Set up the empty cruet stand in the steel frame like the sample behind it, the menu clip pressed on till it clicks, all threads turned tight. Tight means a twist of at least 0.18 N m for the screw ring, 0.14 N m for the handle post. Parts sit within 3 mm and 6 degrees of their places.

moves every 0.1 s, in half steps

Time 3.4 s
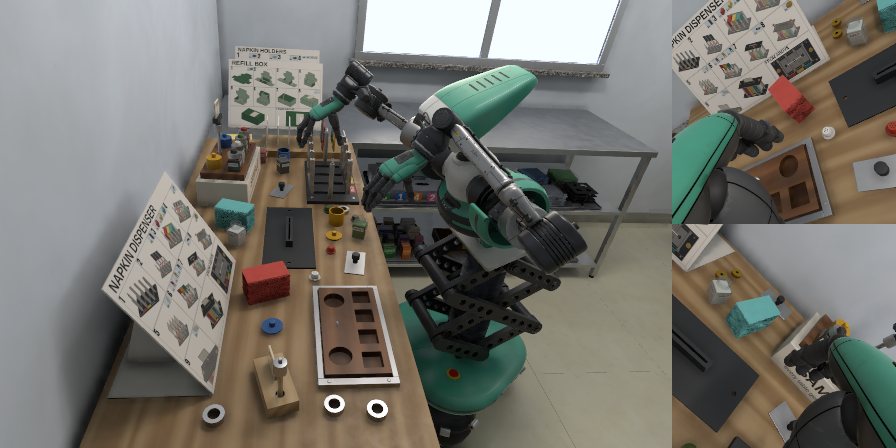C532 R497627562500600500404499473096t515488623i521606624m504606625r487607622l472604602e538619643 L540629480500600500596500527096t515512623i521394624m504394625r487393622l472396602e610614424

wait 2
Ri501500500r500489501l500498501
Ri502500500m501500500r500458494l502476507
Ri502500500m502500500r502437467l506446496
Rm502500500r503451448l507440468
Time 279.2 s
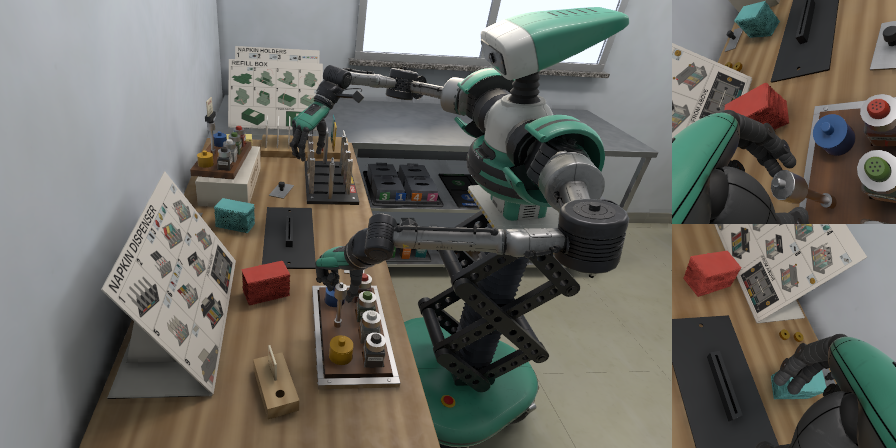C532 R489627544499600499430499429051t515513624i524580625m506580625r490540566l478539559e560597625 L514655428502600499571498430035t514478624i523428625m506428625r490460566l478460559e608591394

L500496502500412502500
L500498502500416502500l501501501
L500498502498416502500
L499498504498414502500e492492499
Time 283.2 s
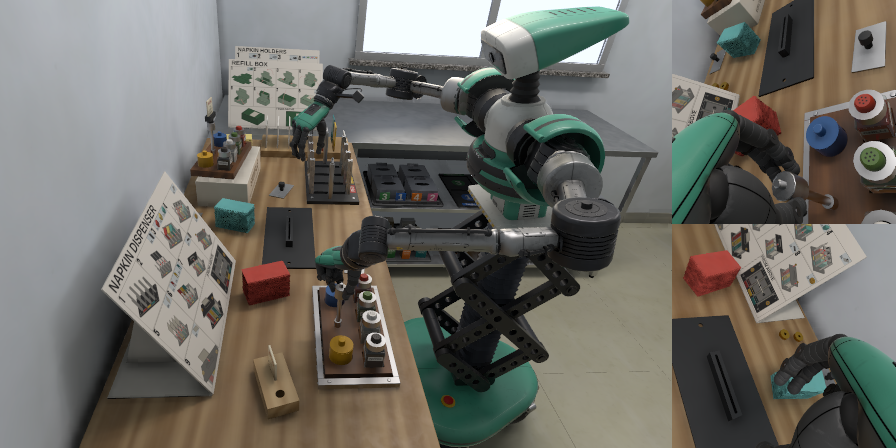C532 R489627544499600499430499429051t515513624i524580625m506580625r490540566l478539559e560597625 L514655428500600499544499410018t516470624i524437626m506437625r490458556l478458551e602591396

L500498500502612498500
L500498500502614498500e394500553
L500500500502614498500
L500500500500614498500e406498567
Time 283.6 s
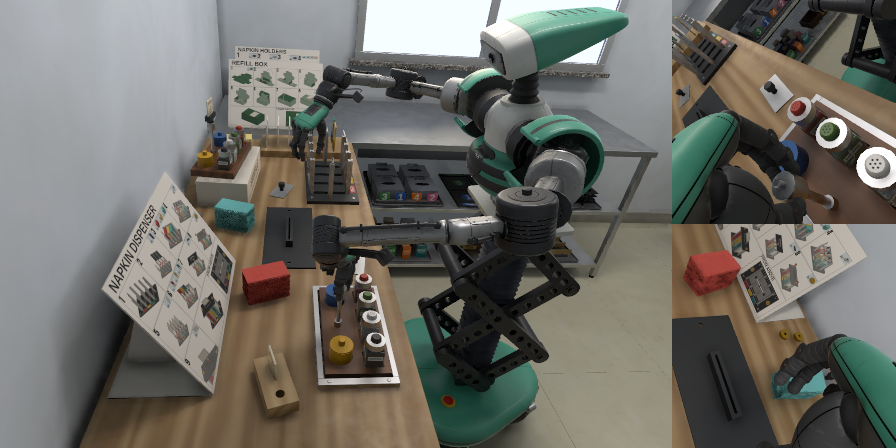C532 R489627544499600499430499429051t515513624i524580625m506580625r490540566l478539559e560597625 L513655428500600500466500406018t516470624i524437626m506437625r490457556l478458551e582592405

L500498500500612498500e419490570
L500498500500612498500
L500498500498612500500t500483495
L500498500498586498500t500492498i499505499m500504499
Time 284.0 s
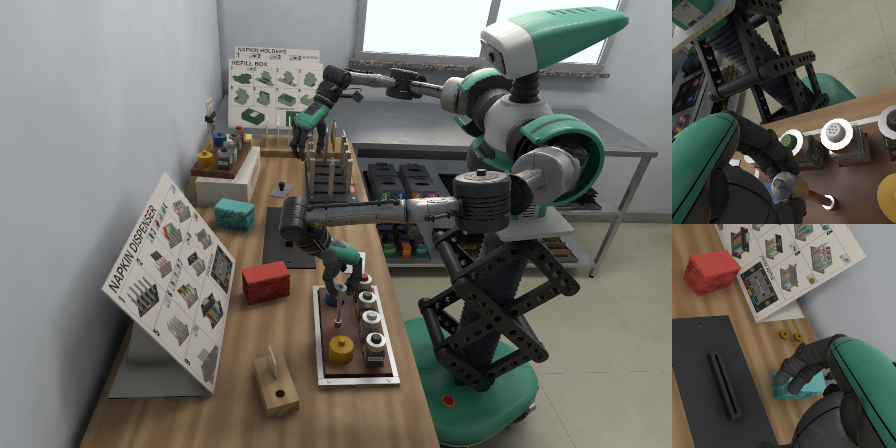C532 R489627544499600499430499429051t515513624i524580625m506580625r490540566l478539559e560597625 L513655428500600501414501450018t516470624i524437626m506437625r490457556l478458551e569590417

L500498500498544498500t501500500i500499500m500500501
L500498500500514498500t500501500m500499500
Lt500501500i500499500m500498500
L502500500500472500500t500502500i500498500m500498499e505498493
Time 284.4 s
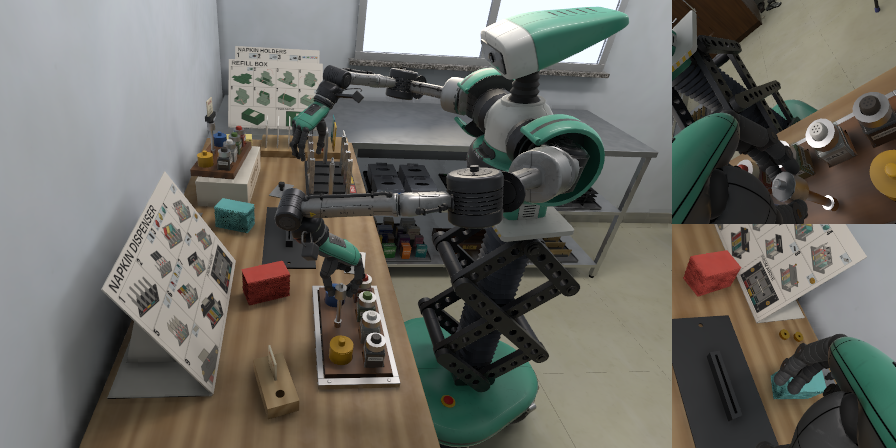C532 R489627544499600499430499429051t515513624i524580625m506580625r490540566l478539559e560597625 L513655428501600500403501477022t516472625i524435626m506435626r490457556l478458551e567590419

L502500500498428500500t500503500i500497500m500497500
L500500500500396500500t499507500i500492500m500494500r500500503l500500502
L502500500500386500500t499505500i500494500r500500504l501502505e555502444
L502498500500386500500m501496500r500503507l500501503
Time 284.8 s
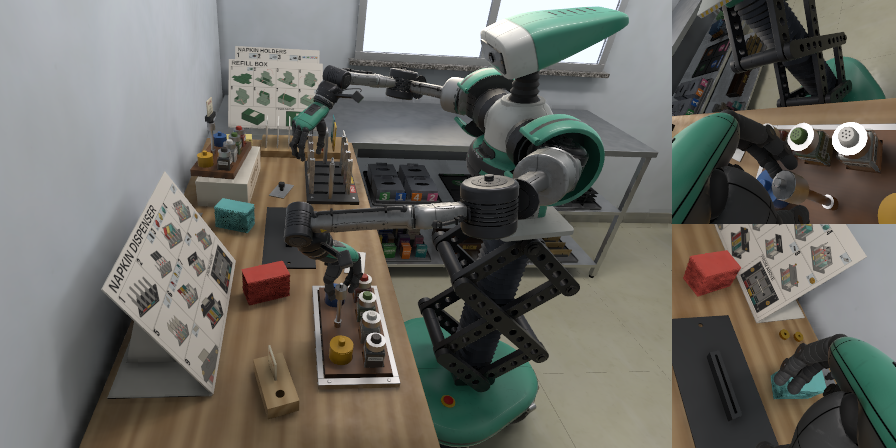C532 R489627544499600499430499429051t515513624i524580625m506580625r490540566l478539559e560597625 L513655428501600499434500425034t515478625i524429626m506430625r490457558l478459553e574591412

L502498500502388500500r500502505l501502505
L500496500502388502500r500500503e595494439
L502498500502386502500r500500502
L502498502502386502500r500500502l500500502
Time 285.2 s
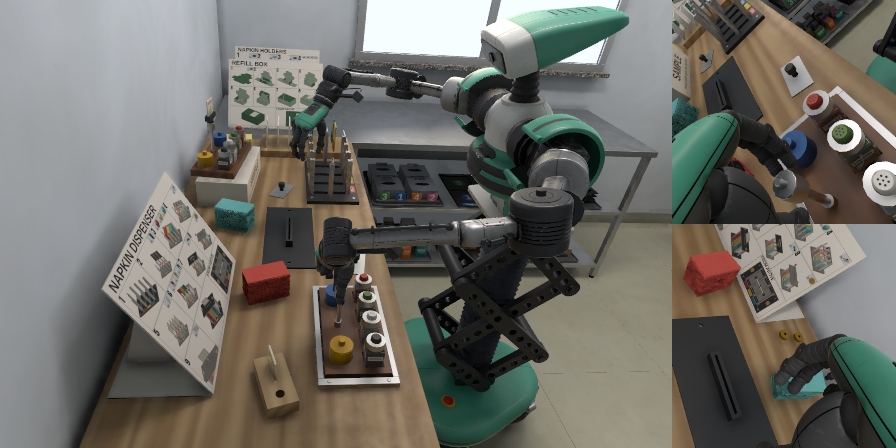C532 R489627544499600499430499429051t515513624i524580625m506580625r490540566l478539559e560596625 L513655428501600499497499400036t515478625i524428626m507428625r490459564l479461558e591590400

L502500502502386502500
L500498502500392502500r500501501
L500496502500402502500r500501501
L500496502500408502500
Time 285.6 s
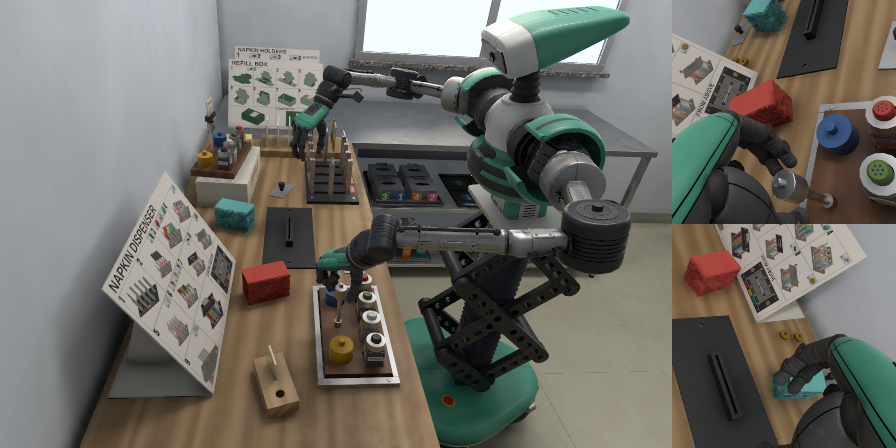C532 R489627544499600499430499429051t515513624i524580625m506580625r490540566l478539559e560597625 L514656428502600499574498433036t515479625i524428626m507428625r490460566l478461560e609591394

L500496502500412502500
L500498502500416500500
L500500502500416500500
L500500502500412500500
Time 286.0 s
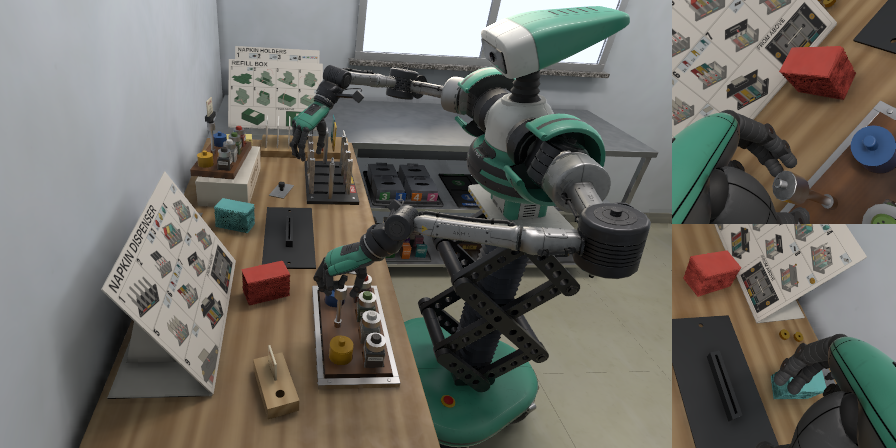C532 R489627544499600499430499429051t515513624i524580625m506580625r490540566l478539559e560597625 L514655428502600500598498480036t515479625i524428626m507428625r490460566l478461560e614592393

L498500502498408500500e466490505
L498498502498400500500
L498498500498392500500t500496500i500504500m500503500e422476519
L500500500498388498500t500496499i500504499m500502499
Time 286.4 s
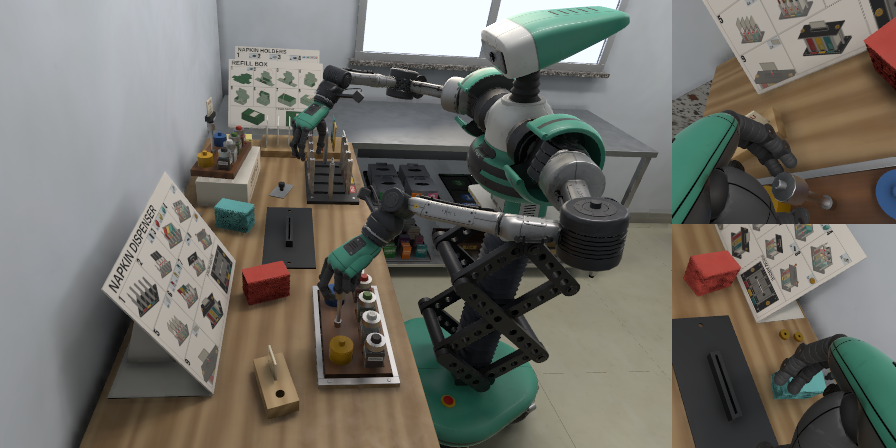C532 R489627544499600499430499429051t515513624i524580625m506580625r490540566l478539559e560597625 L514655428501600502584498555034t515478625i524429626m507429625r490460566l478461560e604589395

L500498498496386499500t501490498i499506499m500505499r500500498l501500498e397474540
L500498500496386499500t500499500i500501500m500502500r500499500l501500500
L500498500498394498500i500499500r500500501
L500500502497432496500r500500501l500500501
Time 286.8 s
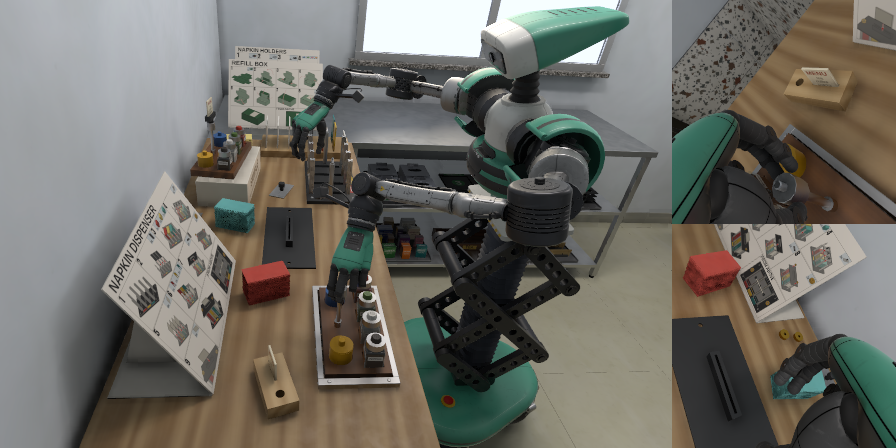C532 R489627544499600499430499429051t515513624i524580625m506580625r490540566l478539559e560597625 L513655428500600500529500596026t515474624i524433625m507432625r490460565l479461559e585586403

L502500502499472496500
hold
hold
hold
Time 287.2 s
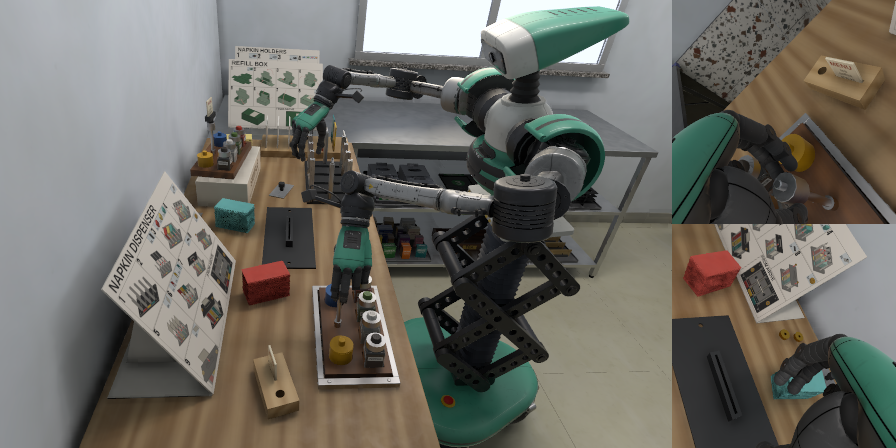C532 R489627543499600499430499429051t515513624i524580625m506580625r490540566l478539559e560597625 L513655428501600500508500600028t515475624i524432625m507432625r490460566l479461560e582586405

L500500500
Lt500495500i500504500m500505500
L500500500500504500500
Lt500495500i500504500m500505500
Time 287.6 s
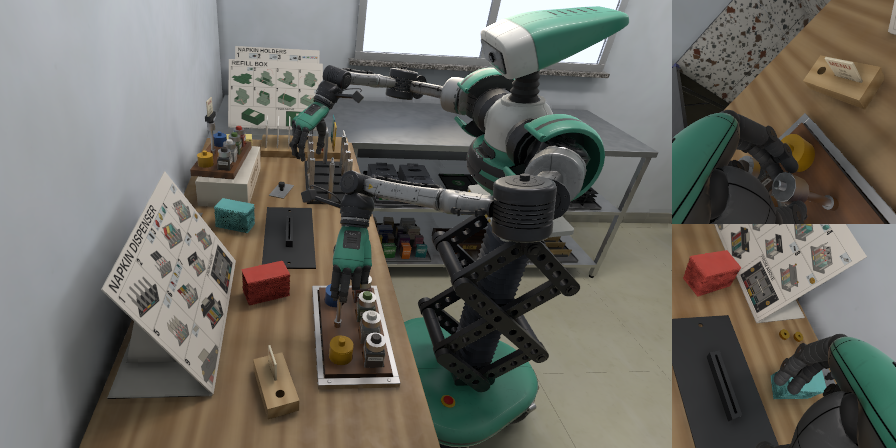C532 R489627544499600499430499429051t515513624i524580625m506580625r490540566l478539559e560597625 L513655428501600500509500600022t515472625i524434625m507435625r490460566l479461560e582586405

L500500500498502500500t500501500i500504500m499500500
L500500500t500501500i500504500
Li500503500
L500500500500522500500t501491498i499502499m500504499r500500499l500500499e513494492
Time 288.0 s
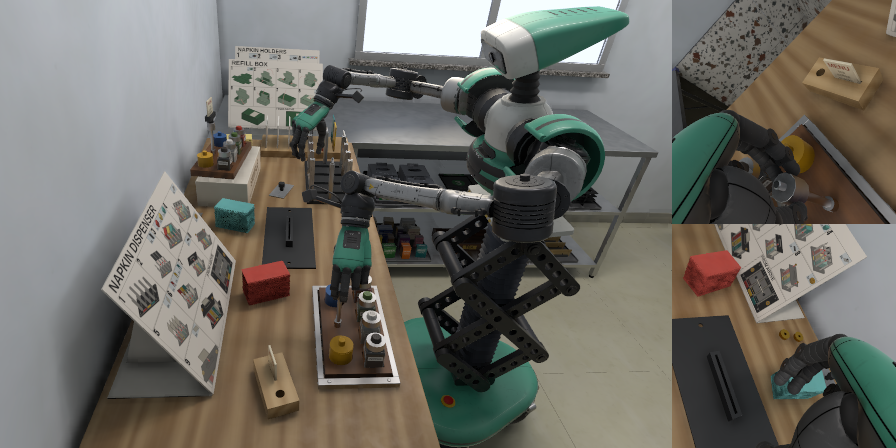C532 R489627544499600499430499429051t515513624i524580625m506580625r490540566l478539559e560597625 L513655428501600499510501600022t515473625i524437626m506435625r490460566l479461560e582586405

L500500500500564500500t501486497i499503499m500506498r500500497l500500497
L502498500500596500500t501489498m500505499l501500497
L502498500500608500500t500489497i499504499m500505498r500500497
L502500500502612500500t500488496i499505498m500506498r500500497l501499498
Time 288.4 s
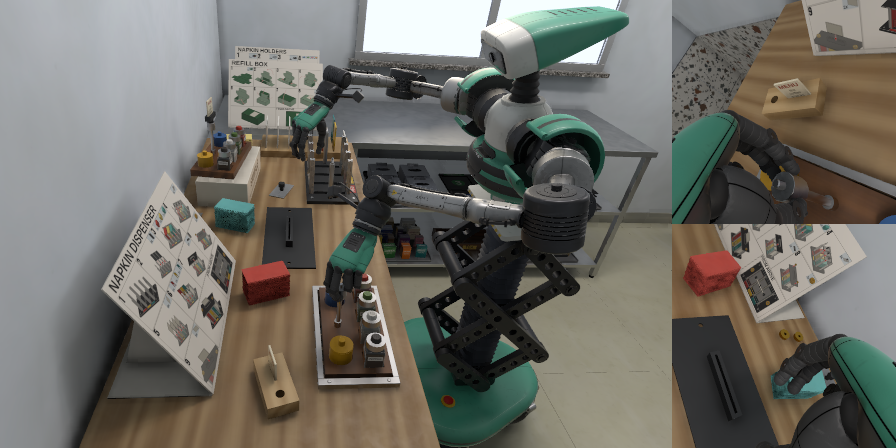C532 R489627544499600499430499429051t515513624i524580625m506580625r490540566l478539559e560597625 L513655428501600499562500578019t516471625i524437626m506437625r490460563l479461557e595587398

L500500500502614500500t499486496i499507498m500507497r500500497l500500498
L500498500502610502500t499484495r500500497l500500498
L502498498502602502500t499483495i499508498m500508497r500500497l500500498
L502498498502594502500t500482494i499508497l500499498
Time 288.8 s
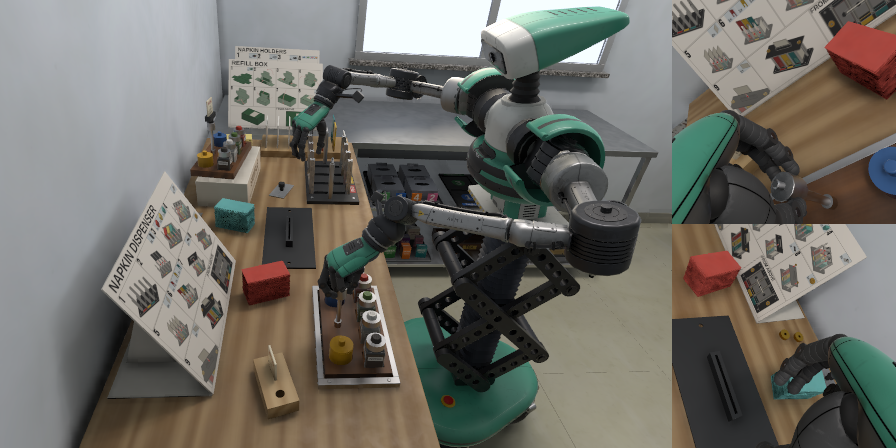C532 R489627543499600499430499429051t515513624i524580625m506580625r490540566l478539559e560597625 L514655428502600499599498512018t516470624i524437625m505437625r490460559l479460554e612591393

L500498498500588502500r500499498l500499498
L500498498502584502500m500509496l500499498
L500498498502584500500e482492500
L498498498502586500500t499483495r499499499l500499499
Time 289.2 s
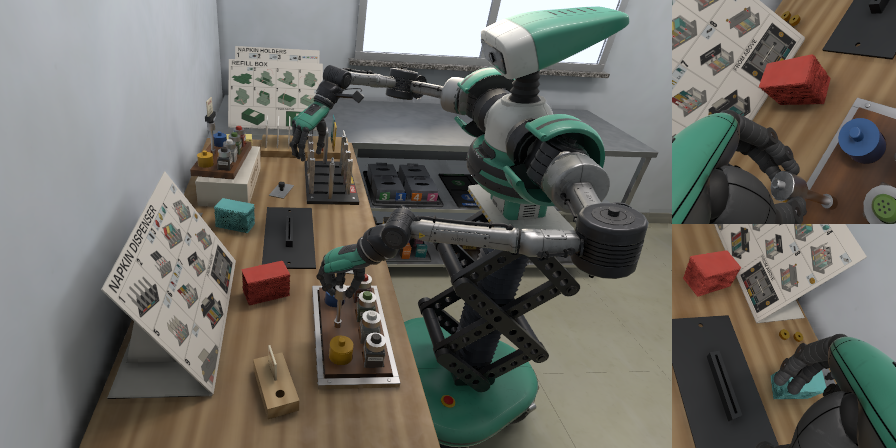C532 R489627544499600499430499429051t515513624i524580625m506580625r490540566l478539559e560597625 L514656428501600499588498453018t516470624i524437625m505437625r491459557l478459552e612591393

L498498500502586500500
L498498500502594500500
L498498500502604500500r500499499
L498498500502612500500
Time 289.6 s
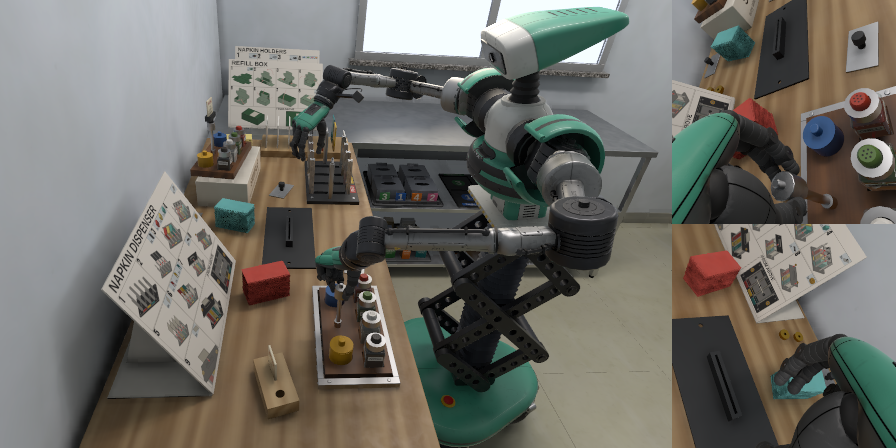C532 R489627544499600499430499429051t515513624i524580625m506580625r490540566l478539559e560597625 L514656428501600498540498408018t516470624i524437625m505437625r490458557l478458551e600591396

L498498500502614500500
L498498500502614498500e396504554
L498498500502612498500
L498498502500612498500e410498567
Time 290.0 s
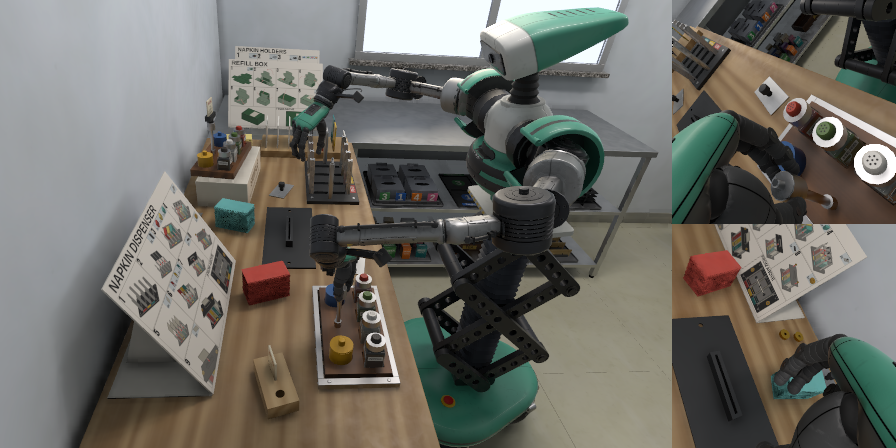C532 R489627544499600499430499429051t515513624i524580625m506580625r490540566l478539559e560597625 L514656427500600500462500407018t516470624i524437625m505437625r490458556l478458551e581592406

L500498502500612498500e420492567
L500498502500614498500
L500498502500610498500t498485495i499507498m500507497r500499500e452490551
L500498502498578498500t499494498i499503499m500503499
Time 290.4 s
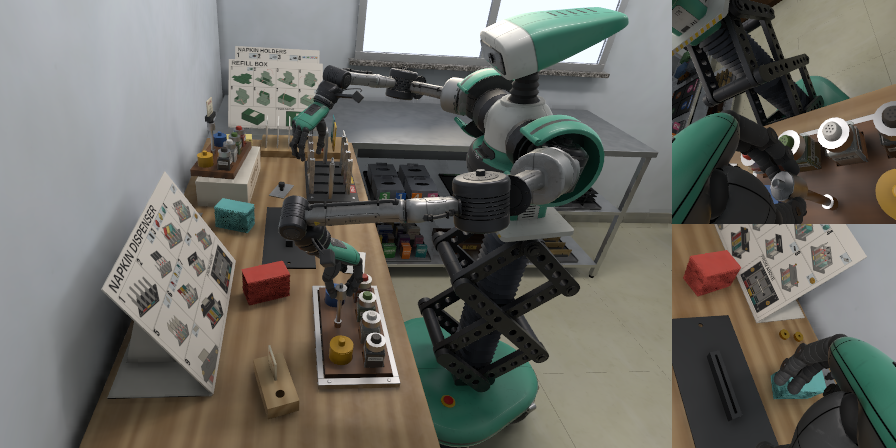C532 R489627544499600499430499429051t515513624i524580625m506580625r490540566l478539559e560597625 L513655427500600501412500453018t516470624i524437625m505437625r490458556l478458551e568590418

L500498502498538498500t500501500i500499500m500499500r500501500
Li500499500m500499500r500501500
L500498500500498498500t500501500i500498500m500498500
L500498500500462500500t500502500i500498500m500498500
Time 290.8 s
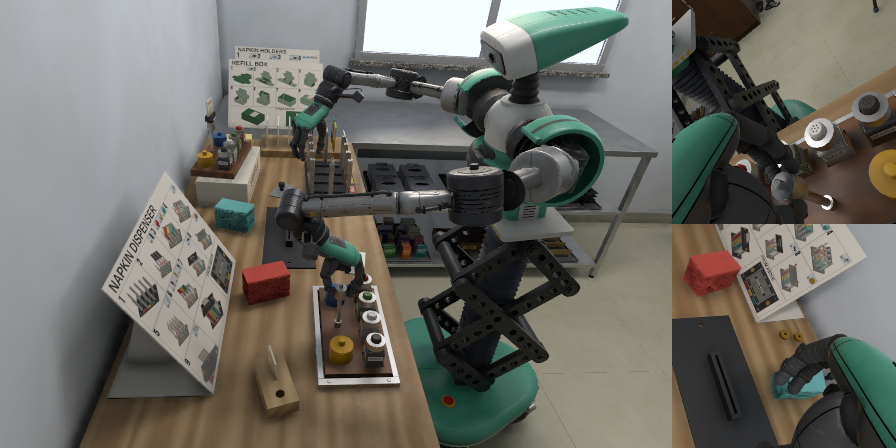C532 R489627544499600499430499429051t515513624i524580625m506580625r490540566l478539559e560597625 L513655428501600500403501477022t516472624i524435625m505435625r490458556l478458551e567590420

L500500502500420500500t500505500i500496500m500496500
L502500500500394500500t499506500i500494500m500494500r500502503l500501501e542502456
L502500498500388500500m501495500r500501506l501502505
L502498498500386500500r500501505l500501504
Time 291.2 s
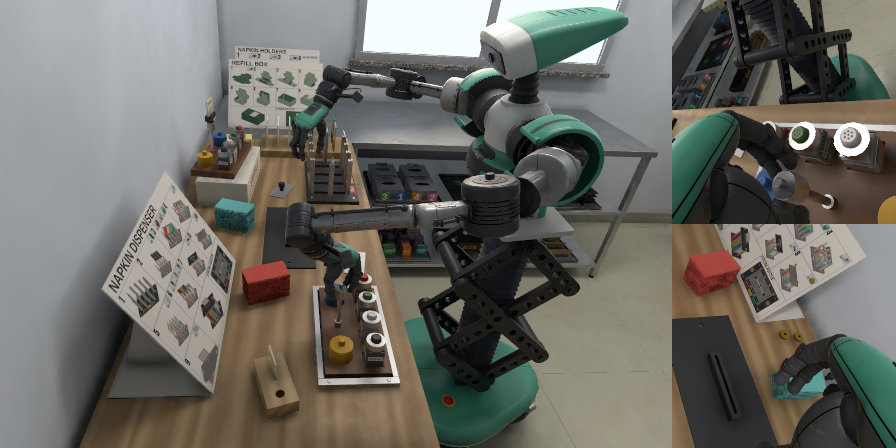C532 R489627544499600499430499429051t515513624i524580625m506580625r490540566l478539559e560597625 L513655428501600499437500423034t516478624i524429625m506429625r490460559l478460553e574590412

L502498500500386500500l500501503
L502496500500386502500r500500502l500500502e598494436
L502496500503386504500r500500502
L502498502502386502500r500500502l500500502
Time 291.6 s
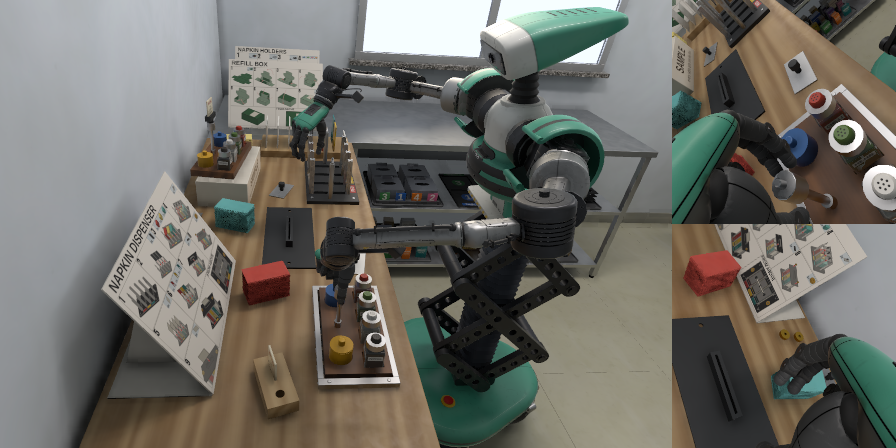C532 R489627544499600499430499429051t515513624i524580625m506580625r490540566l478539559e560597625 L513656428501600499512498401035t515478624i524428625m506428625r490460563l478460557e592590399

L502498502502388502500r500500502
L502498502500396502500r500500502l500500502
L500498500500406502500
L500498500500412502500r500500501l501500501
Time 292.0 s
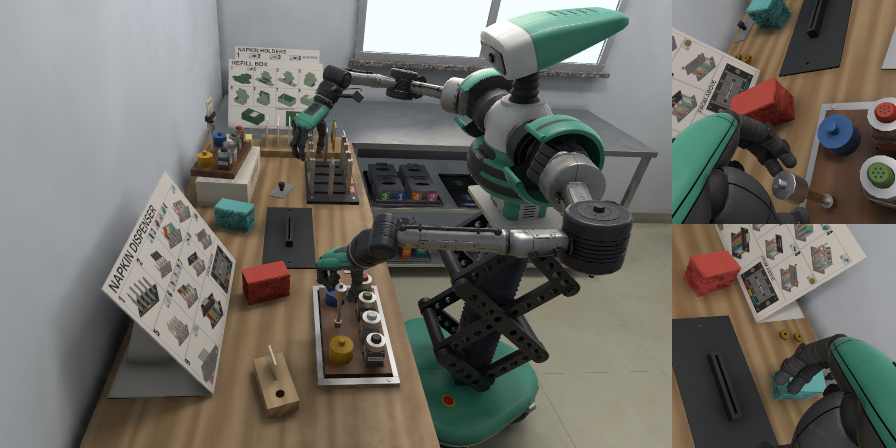C532 R489627544499600499430499429051t515513624i524580625m506580625r490540566l478539559e560597625 L514656428502600499576498435035t515478624i524428625m506428625r490460565l478460559e609591394

L500498502498414502500
L500498502498416502500
L500498502500416502500e502494498
L500500502500412502500
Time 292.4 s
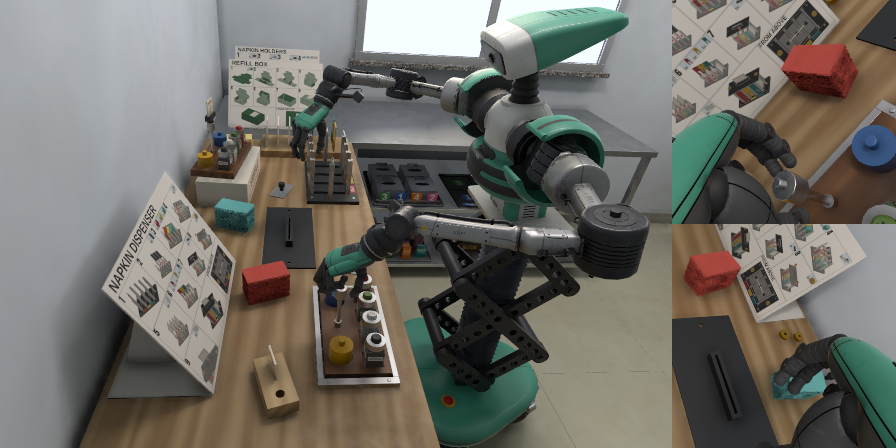C532 R489627544499600499430499429051t515513624i524580625m506580625r490540566l478539559e560597625 L514656428502600500599498489035t515478624i524428625m506428625r490460566l479460559e614592393

L498498502498406502500
L498500502498398500500
L498498500498392500500t500497500i500502500m500503500
L500500500498388498500i500501500m500501500
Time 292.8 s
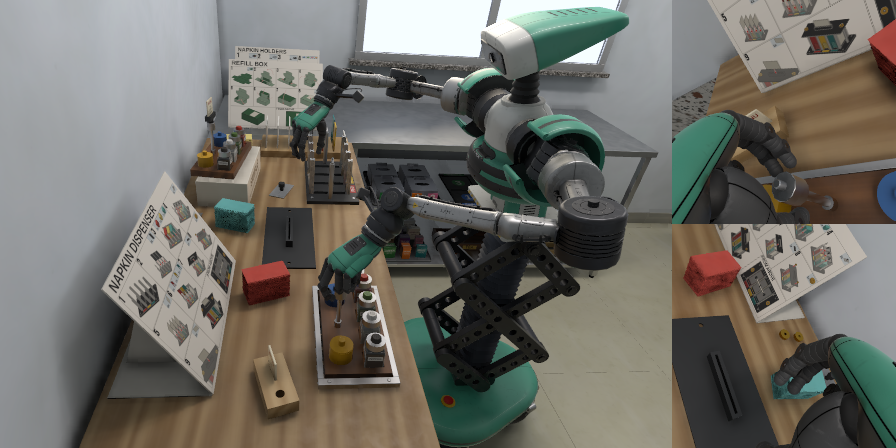C532 R489627544499600499430499429051t515513624i524580625m506580625r490540566l478539559e560597625 L513655428500600500583500557034t515478624i524429625m506429625r490460566l479460559e604589395

L500500500498386498500t500491498i499504499m500504499r500500498l500500499
L500500500498386498500t500499500i499500500m500501500r499500500l500501501
L500500502498398498500t500494499i499502500m500503499r500500499l500501500e415496546
L502500502498436498500t501488497i500505499m500505498r500500497l500500497
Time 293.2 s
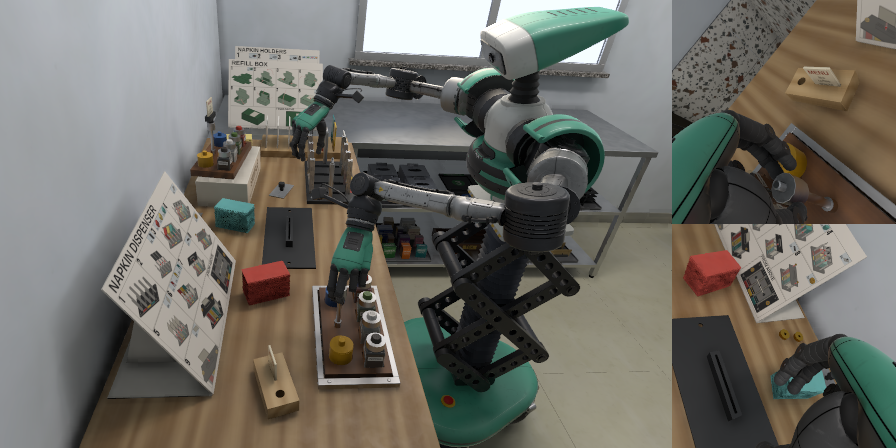C532 R489627544499600499430499429051t515513624i524580625m506580625r490540566l478539559e560597625 L513655428500600500519500598027t515473624i523431625m506432625r490460565l479461559e585588404

Lt502483495i500508498m500508497l501500497
Lt500504501i501499501m500498502r500500502l500500501
Lt500507501m500496502r500500502l500500502
Lt500497500i500499501m500500501r500500502l500500502
